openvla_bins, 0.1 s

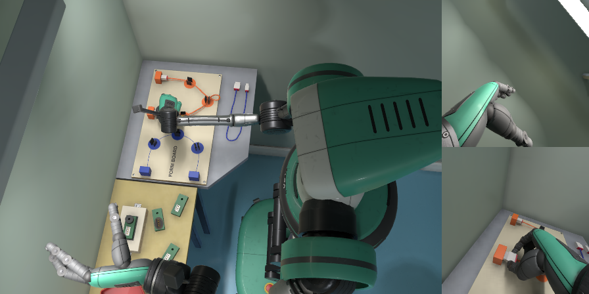R -216 -123 1594, -31 29 90, 19 -91 36, 6, tips 16 32 124, 17 63 125, 7 45 63, -10 43 56, -22 42 51. L -231 140 757, -58 -74 34, 81 -54 20, 96, tips 15 12 123, 21 -106 124, 4 -106 125, -13 -107 122, -28 -104 102. Base. Camera 1440, -4 -40 -91

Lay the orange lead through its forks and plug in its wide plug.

128 128 128 128 128 128 0 128 128 128 128 128 128 128 128 128 128 128 128 128 128 128 128 128 128 128 128 128 255 128 128 128 128 128 128 128 128 128 128 128 128 128 128 128 128 128 128
